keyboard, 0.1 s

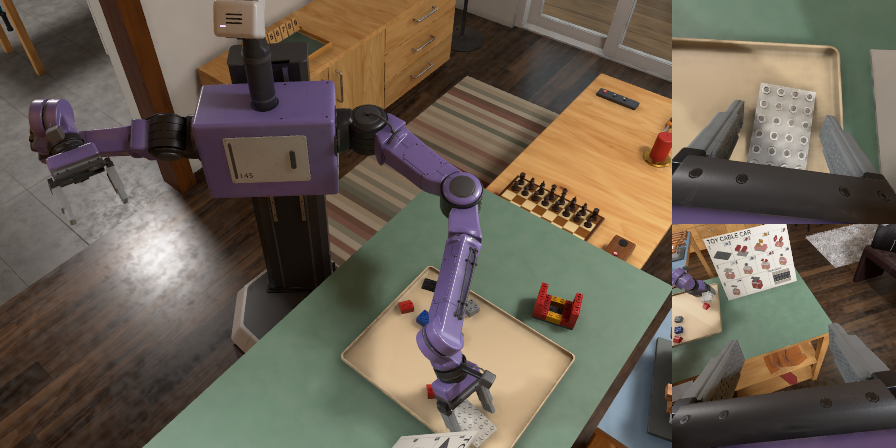R -508 835 815, 48 48 -73, -81 -7 -58, 94. L 229 1229 539, 35 83 -43, -78 0 -62, 84. Camera 2033, -4 74 67, 100 5 0

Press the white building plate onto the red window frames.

-
